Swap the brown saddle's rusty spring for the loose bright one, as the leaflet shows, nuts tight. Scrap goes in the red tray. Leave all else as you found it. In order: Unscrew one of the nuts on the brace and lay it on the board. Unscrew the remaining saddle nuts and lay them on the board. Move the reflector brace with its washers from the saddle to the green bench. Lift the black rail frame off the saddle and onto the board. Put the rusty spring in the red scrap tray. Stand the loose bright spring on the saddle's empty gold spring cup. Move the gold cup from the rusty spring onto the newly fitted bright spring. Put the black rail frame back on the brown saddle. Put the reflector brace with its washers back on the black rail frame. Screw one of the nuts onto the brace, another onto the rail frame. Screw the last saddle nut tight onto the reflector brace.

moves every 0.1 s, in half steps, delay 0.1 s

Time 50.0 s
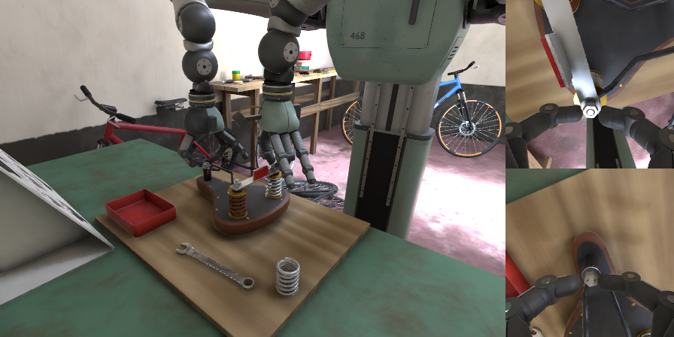C524 R471571418500600500586500551016t500482629i523603629m500515630r477602629e454466481 L512563396500600500467500595014t500518628i523398629m500486629r477398630e564449361

R503500501500530500500t500505500m500500501 L504498498500556500500t500496501m500504501
R503498501500512500500t500504500m500501500 L503498501500520500500t500496500m500505500
R502498499500504500500t500504500 L503498501501506502500t500500499m500502499
R502500499500498500500 L503500501501486502500t500498498i500501500m500505497r500501500
R503498501500488500500t500504500 L503500501500444500500t500496497i500504503m500509494r500504503
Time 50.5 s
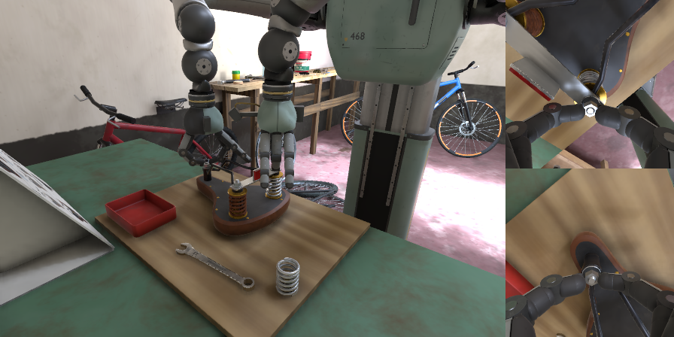C524 R471571418500600500594500533010t500487629i523603629m500515631r477603629e454466481 L512563395500600500502500600009t500515629i523399630m500488631r477399630e564446363

R503498501500474500500t500504500 L503498501499412498500t500495497i500507505m500510494r500507505e498524487
R504498500500460500500t500500499i500499501m500496498 L503498501499398498500t500494497i500506505m500511494r500506505
R504498500500450500500t500501498i500497503m500494497r500497502 L501498502500396500500i500504503r500504503
R504500500500446500500i500496504r500496504 L501498502500396500500i500502501r500502501
R503500501501446502500t500502498i500495504r500495504e501492493 L500500500500400500500i500502501r500502501
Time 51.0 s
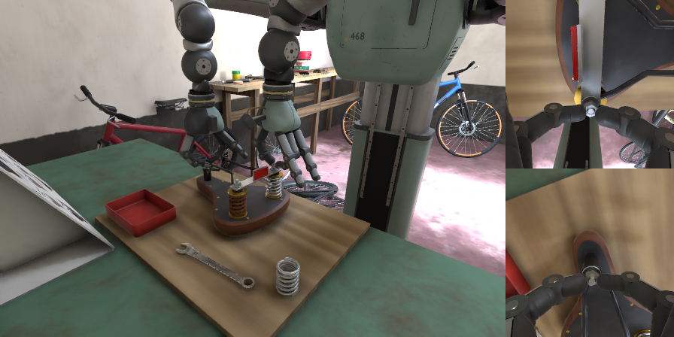C524 R471571418500600500578500562009t500488629i523601630m500514630r477601631e454466481 L512563396500600500427500568008t500514629i523409639m500489631r477409639e565452359

R503498501501446502500i500496503m500496499r500494505 L502500499499400498500r500502501
R503498501500444500500t500503498i500498502m500495498r500494504 L502500499499396498500i500504503r500504503
R503500501500446500500t500504498i500499501r500494504 L502500499499398498500i500505503r500505503e500526491
R501500502500448500500t500505497m500494497r500494504 L501498497500408500500
R501500502500454500500i500498501m500493497r500493504e503492492 L501496497500436500500i500500499r500500499
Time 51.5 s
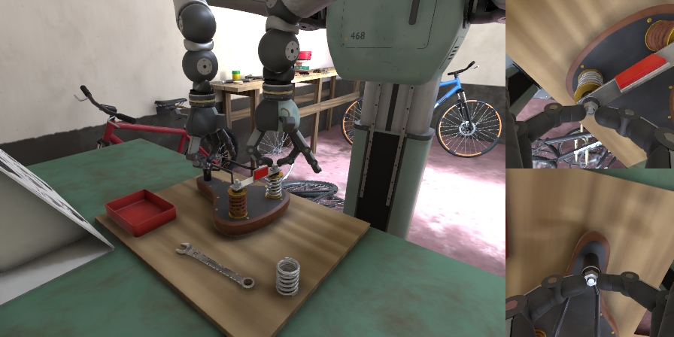C524 R471571418500600500538500593008t500488629i523595636m500514630r477593637e454464480 L512563396500600500402500481007t500514629i523414642m500489631r477414642e565460355

R501500502501464502500t500503498i500499501m500496498r500497502 L501494497500460500500i500501500r500501500
R501500502501478502500t500501500i500501500m500499500r500502499 L502494499500472500500i500502501r500502501
Rt500499500m500501500r500505497 L502492499500480500500i500505503r500505503
L502494499500490500500
Rt500498500m500502500
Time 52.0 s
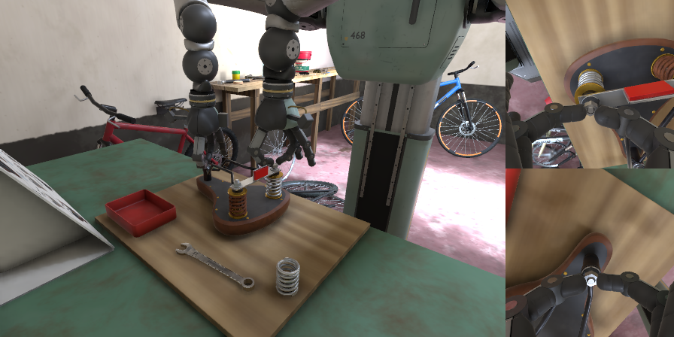C524 R471571418500600500515500599009t500487629i523594636m500514630r477592637e454462479 L512562396500600500413500450007t500514629i523418644m500489631r477418644e565462354

Rt500498500m500502500
R504498500500500500500t500495500m500505500
Rt500492500i500505496r500504497
Rr500507495
Ri500507494r500507494
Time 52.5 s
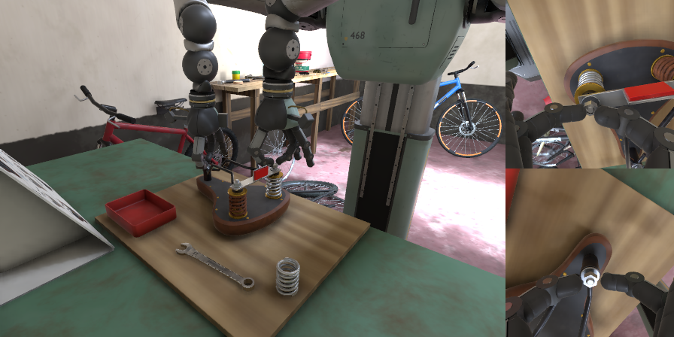C524 R471571418500600500515500599019t500482629i523595636m500519630r477595636e454462479 L512562396500600500413500450007t500514629i523420645m500489631r477420645e565462354

R502498499500506500500i500504496m500500501r500506495 Lt500496498m500508496
R502498499500526500500i500504496 L502500499500500500500t500499499m500502499
R503498501500544500500t500504501i500505496m500499501 L502504499t500501500m500499500
R503498501500554500500m500496500
R502498499500556500500t500503500i500505496m500497499 Lt500502500m500499500
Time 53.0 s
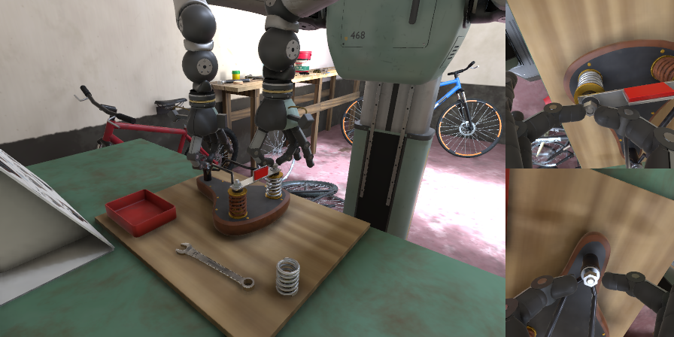C524 R471571418500600500537500593022t500480629i523598633m500519631r477599632e454463479 L512563396500600500414500450008t500514629i523420645m500488631r477420645e565463354

R502498499500556500500t500501500m500498500 Lt500502500m500498500
R503498501498556501500i500502498m500499499r500503497e500504500 L503502501t500504500m500496500
R503498501498556501500t500502499i500499500m500495498r500502498 Lt500504500i500492495m500494500r500492495
R503498501500556500500t500501500i500501499m500499500r500503497 Li500485491m500494500r500485490
R503498501500554500500t500504500m500496501 Li500483489m500497500r500483489
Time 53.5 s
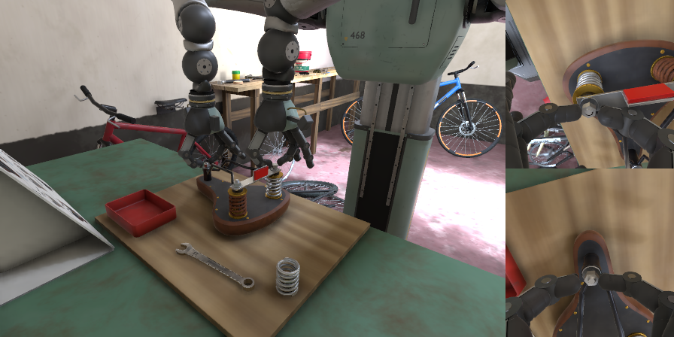C524 R471571418500600500579500561015t500482629i523601630m500515629r477599633e454465480 L512563395500600500414500450016t500517629i523417643m500484631r477417643e565463354

R502498499500550500500t500504500m500502501 Lm500500501r500487491
R502498499500532500500t500504500 Li500494495m500501500r500490493
R502498499500516500500t500504500 Li500496497r500494495
Rt500504500m500501500
Rt500504500 L503498501500510500500t500502501m500498500r500498498
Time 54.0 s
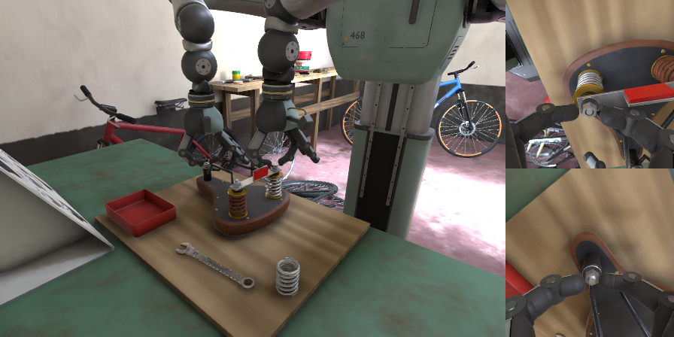C524 R471571418500600500594500533012t500487629i523603629m500516631r477599633e453467481 L512563396500600500413500450019t500519629i523404635m500482631r477399631e565463354

Rt500504500 L504498500500550500500t500502500i500496497
Rt500499499m500498499 L504498500499588503500t500498500i500495496m500502500r500499499
Rt500501498i500497503m500495498r500502498 L504498498499604503500t500498499m500504498
Ri500495504r500500499 L502498499501610502500t500496498i500500499m500507497r500503503
Ri500494505r500499501 L503498501501608502500t500498500i500499499m500502500r500499500e497468517
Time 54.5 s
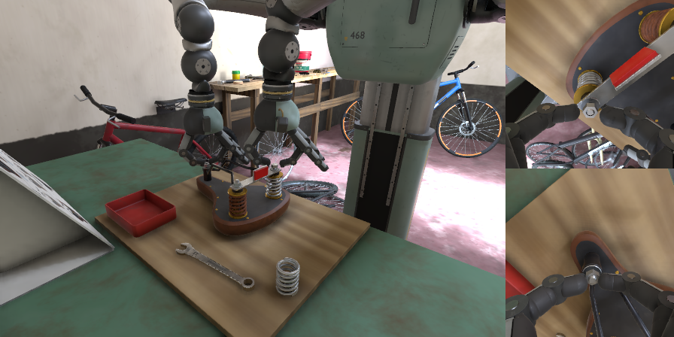C524 R471571418500600500594500533009t500489628i523602630m500515630r477598633e453467481 L512563395500600500401500513017t500518629i523399630m500484630r477398629e565459355

Rt500502499e502494495 L503500501501608502500t500499500m500502500r500501501
Ri500495504r500501500 L503500501501608502500t500497499i500499499m500504498r500502502
Ri500495504m500496499 L504498500501608502500t500499501i500497497m500501501r500499499
Rt500503498i500494504m500495498r500498501 L504498500499608503500t500496500i500497497m500504501
Rt500502499i500495503m500497499r500495504 L504498500499596503500t500499501m500498502
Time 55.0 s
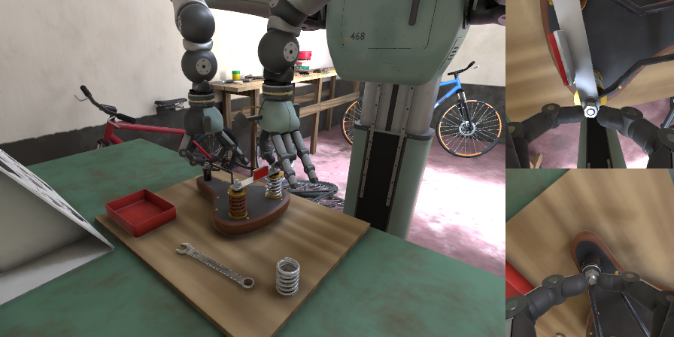C524 R471571418500600500594500533008t500488628i523594636m500514630r477596635e454466481 L512563395500600500459500591011t500516628i523401633m500487629r477400632e564450360

Ri500496503r500493505 L502498499500558500500t500499499i500497497m500502499r500498498
Ri500495503 Lt500499499i500499499m500503498r500501501
Ri500495503r500498501 Lt500497499i500501500m500505498r500502502
Ri500498501m500496499r500498501 L504500500500490500500i500501501r500503502
R503500501500490500500i500497501m500497499r500498501 L504500500500456500500t500497499r500503502
